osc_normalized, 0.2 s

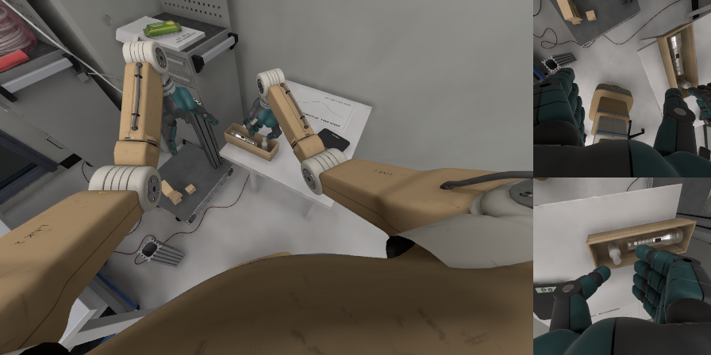R 678 -166 151, 24 3 -97, 78 59 21, 43, tips 0 -36 180, 43 33 183, 14 33 183, -14 33 183, -43 33 183. L 653 126 241, 6 -6 -100, 32 -94 8, 156, tips 0 97 180, 43 -93 183, 14 -93 183, -14 -93 183, -43 -93 183. Camera 91 -18 730, 50 -14 -85, -26 -97 0

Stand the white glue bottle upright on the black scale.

[-0.003, -0.002, 0.007, 0.000, 0.000, 0.000, 0.43, 0.000, 0.000, 0.000, 0.000, 0.000, 0.000, 0.000, 0.000, 0.000, 0.000, 0.000, 0.000, 0.000, 0.000, 0.000, -0.008, -0.004, 0.007, 0.000, 0.000, 0.000, -1.00, 0.000, 0.000, 0.000, 0.000, 0.000, 0.000, 0.000, 0.000, 0.000, 0.000, 0.000, 0.000, 0.000, 0.000, 0.000]
